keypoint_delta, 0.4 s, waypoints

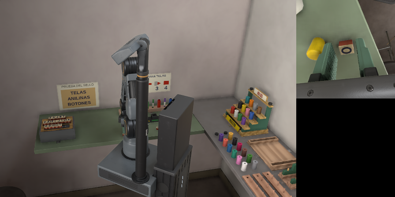R -110 1051 1556, 0 100 -1, -8 -1 -100, 33. Base. Camera 1095, 1 47 88, 100 -3 0

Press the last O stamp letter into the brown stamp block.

R500522500498500467503500533 B500500500
